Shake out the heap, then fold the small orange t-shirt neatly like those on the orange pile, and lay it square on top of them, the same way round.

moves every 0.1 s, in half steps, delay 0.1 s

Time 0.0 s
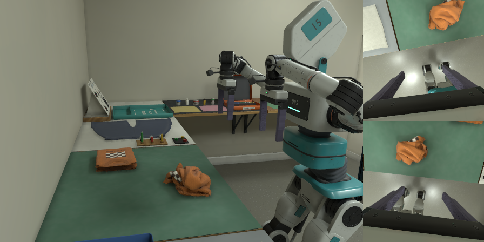C515 R552584594500600500482500598128e575530664 L586585525500600500482500598128e619537460

hold
B504500500
B515500500
B530500500
B543500499
B552500499
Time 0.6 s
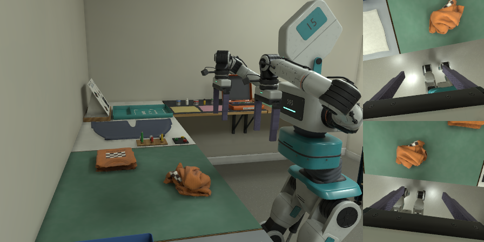C515 R544584592500600500482500598128e569530663 L578585524500600500482500598128e612537459

B557500499
B556500500
B551500500
B542500500
B530500499
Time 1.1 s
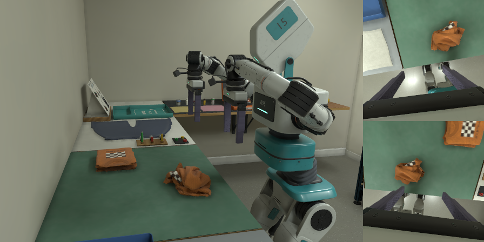C515 R514584587500600500482500598128e539530658 L547585518500600500482500598128e582537454

B516500499
hold
hold
hold
hold
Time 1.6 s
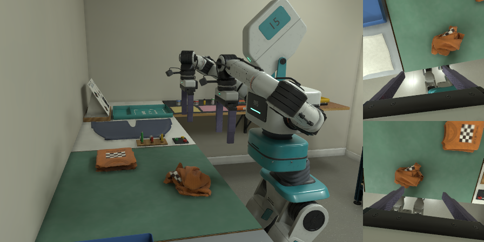C515 R508584586500600500482500598128e531530656 L542585518500600500482500598128e574537452

hold
hold
hold
R484506508499500504500
R467512515500500507500
R450518525497500510500
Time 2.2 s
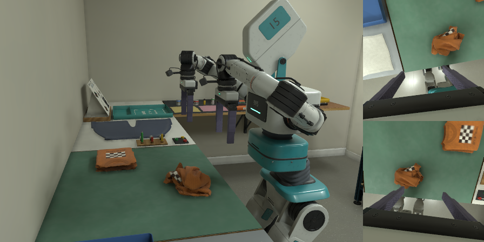C515 R507584587499600500482500598128e531530657 L542585518500600500482500598128e574537452

R436522533497500515500
R431524537498500516500
R430524535498500516500
R429522533497500518500
R431522534497500518500e507514525
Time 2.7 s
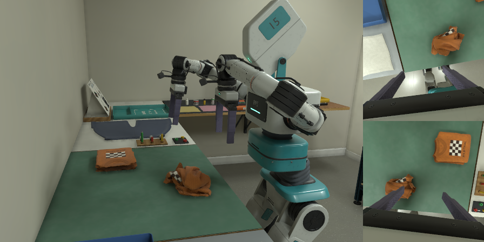C515 R490590595486599497482500598128e531536664 L542585518500600500482500598128e574537452

R430524535498500516500
R430522535497500518500
R431522534497500518500
R431522534498500516500
R431522534497500515500
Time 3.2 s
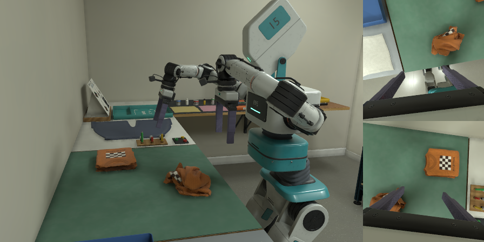C515 R470597605471595495482500598128e533541670 L542585518500600500482500598128e574537452

R433522535495500516500
R444518529498500513500
R461512519500500510500
R481506509500500507500
hold
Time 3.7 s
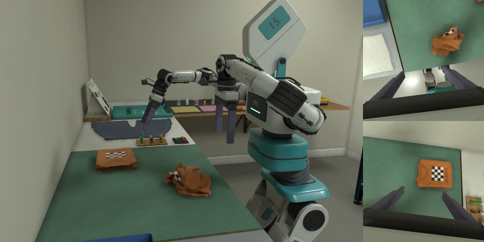C515 R454602613459591492482500598128e533547672 L542585518500600500482500598128e574537452

R500498500
hold
R502500497
R513506485501500496500
R526514472501500491493
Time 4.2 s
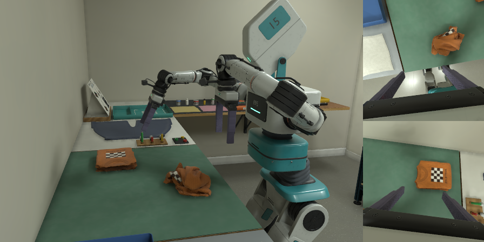C515 R454603613459591492482500598128e533547673 L542585518500600500482500598128e574537452

R542524456502500487500e486488472
R553530444503500482488
R557530438504500481500
R559532439504500481491
R559530439503500482500
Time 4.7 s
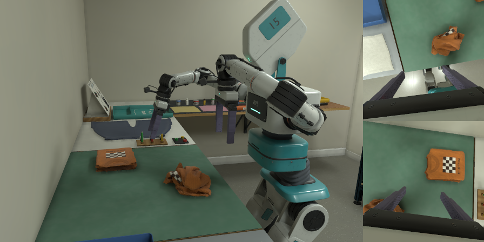C515 R467610599472596495482500598111e529545665 L542585518500600500482500598128e574537452

R559530439501500481496
R557530438502500480500
R556530440504500481495
R557532438503500482500
R557530442503500482500
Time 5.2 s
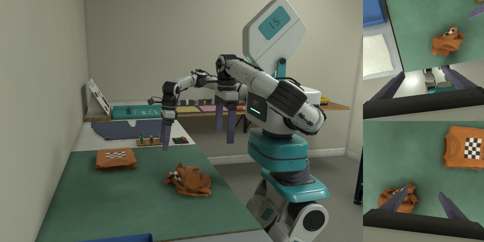C515 R483618582490599499482500598102e523546652 L542585518500600500482500598128e574537452

R546522454502500484500
R532516466501500488500
R516508482e497498483
R505502494498498499497
hold
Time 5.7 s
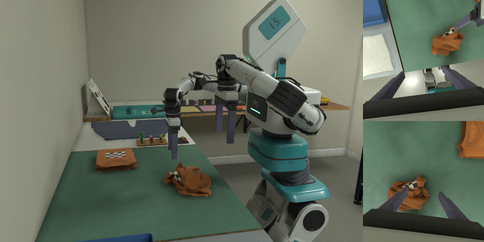C515 R492623572500600500482500598102e520549641 L542585518500600500482500598128e574537452

R502502501500500500500
R500500500
hold
hold
hold
R496516499500500500493
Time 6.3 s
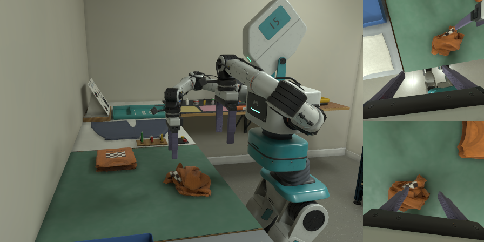C515 R492623572500600500482500598099e520548642 L542585518500600500482500598128e574537452

R491536496500500500478
R488556493
R484568491500500500488
R484574491
R485572494
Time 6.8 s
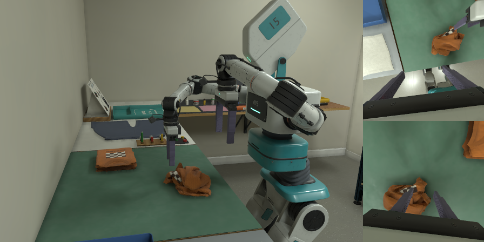C515 R490634571501600500482500598065e518555639 L542585518500600500482500598128e574537452

R491558496
R498542499
R500522500
hold
hold
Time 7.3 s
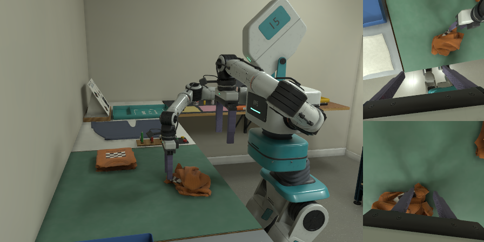C515 R488648570500600500482500598065e517562636 L542585518500600500482500598128e574537452

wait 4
R500502500
R500508500
R500512500
R500512500
R500512500
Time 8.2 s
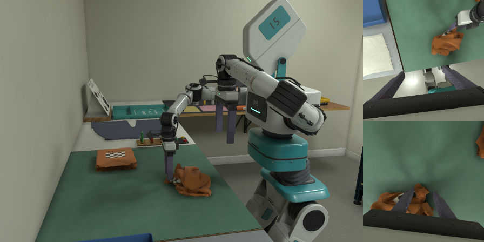C515 R488650570500600500482500598065e517563636 L542585518500600500482500598128e574537452

R500512500
R500512500
R500512500
R500512500
R502514501
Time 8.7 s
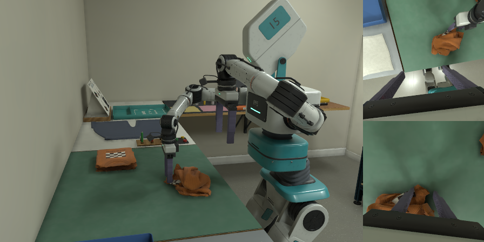C515 R488652569500600500482500598065e517564636 L542585518500600500482500598128e574537452

R500518503502500501500
R500500500500500500500
R502498501
hold
hold
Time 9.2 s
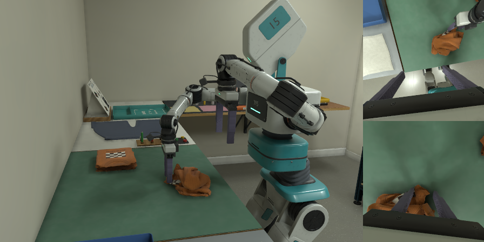C515 R488652569500600499482501598065e517565636 L542585518500600500482500598128e574537452

hold
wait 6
R502504504502500501480
hold
hold
hold
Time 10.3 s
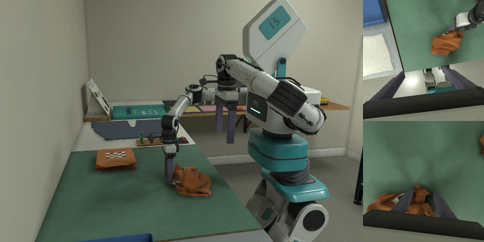C515 R488653569499600499482501598065e517565636 L542585518500600500482500598128e574537452

hold
R499502502503500500500
hold
hold
hold
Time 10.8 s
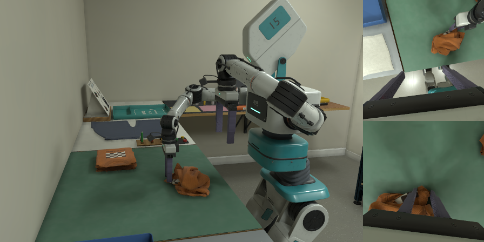C515 R488652569500600500482500598045e517565636 L542585518500600500482500598128e574537452

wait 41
R500504503500500500490
R500504503500500500490
R502502501502500501490
R500502503502500501490
R499504502
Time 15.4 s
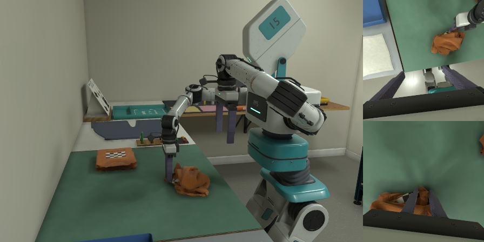C515 R488652569499600500482500598036e517564636 L542585518500600500482500598128e574537452

hold
hold
hold
R500504503501500498497
hold
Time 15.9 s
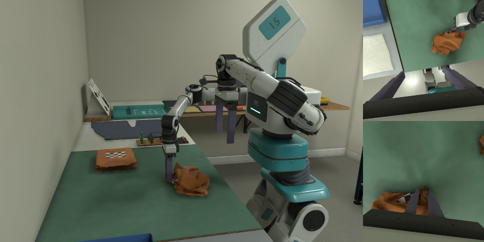C515 R488652569500600500482500598025e517564636 L542585518500600500482500598128e574537452

hold
R500504503502500501490
R500504503502500501490
R500504503500500500492
R499504502500500500492
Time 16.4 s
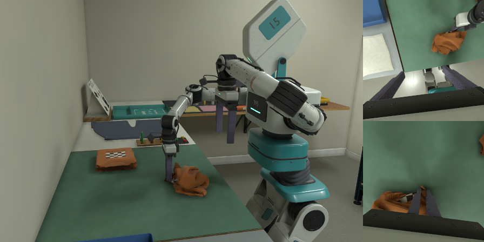C515 R488652569500600500482500598011e517564636 L542585518500600500482500598128e574537452

R499504502500500500494
R500504503501500498494
R500504503503500500495
R502506501502500501495
hold
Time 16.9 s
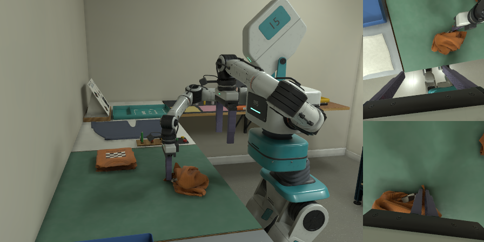C515 R488652569500600500482500598009e517564636 L542585518500600500482500598128e574537452

hold
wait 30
R502486501 L497498498502504504500
R502466501 L496496495503508510495
R503440500 L497494490505512514500
R504422501 L497490488507516517491
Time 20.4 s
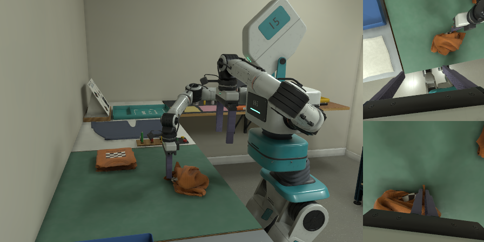C515 R488649570499600500482500598008e517563636 L541585517497600502485498599128e575538451

R504414501 L497490488508518520500
R506414499500500497500 L495490489508518520497
R506416499 L494490488506518519500
R506418499 L494490488507518517497
R506416499500500503500e510454500 L495490489507518517500
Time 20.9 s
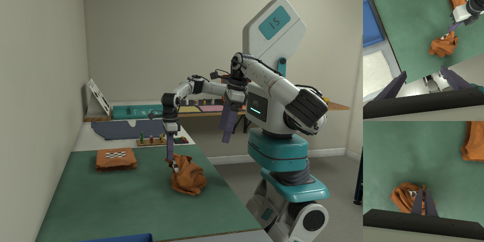C515 R489626570500600500482500598008e518552639 L540582514479597510503490599116e585542443

R504416498500500507500e513450502 L495490489508518520496
R504416498499500512500 L495490489508516520500
R503418500498500516500 L495488489507516517497
R503418500496500519500 L495488489507518517500
R504416498496500519500 L497488490508518520496
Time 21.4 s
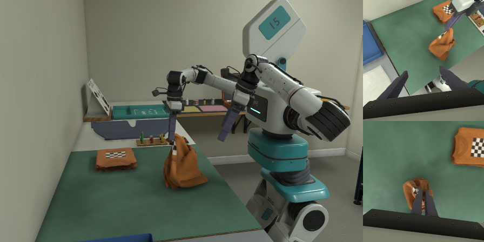C515 R491602569491600499482500598008e522539641 L539579511464591522522486596106e597549437

R502414497496500519500 L497488490508518520500
R502416497498500520500 L498488489506518519497
R503416500498500520500e525454506 L497488490507516517500
R504416498496500519500e527456507 L497486490509516519496
R504414498496500519500e526462504 L498488489508518520500
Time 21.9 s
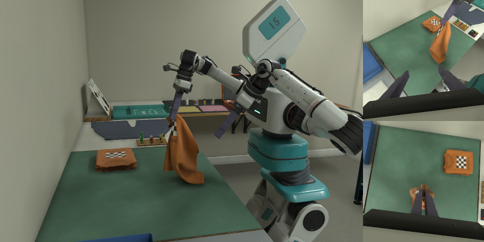C515 R492578569471596495482499598008e528527644 L538575508453581535541485590099e612557434

R502414497496500519500e526464502 L498488489508518520497
R502414497498500520500 L497486490509518519500
R504414498498500520500 L497486490509518519497
R504414498496500519500 L498488489506516519500
R503414500495500521500 L500488490506516519496
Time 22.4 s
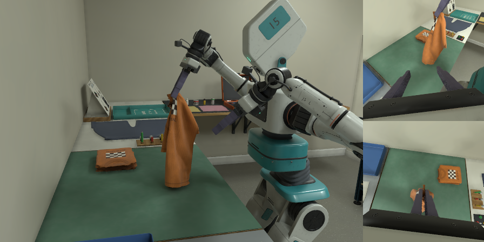C515 R493554568454588492482499598008e536517644 L537572505446568550559488580089e627563434

R503414500496500522500 L500486490508518520500
R504414498498500520500 L500486490508518520497
R505412496496500519500e532468494 L500486490508518520500
R504416498496500519500e534470495 L500486490507516517500
R503432500497500518500 L501490491505514514500
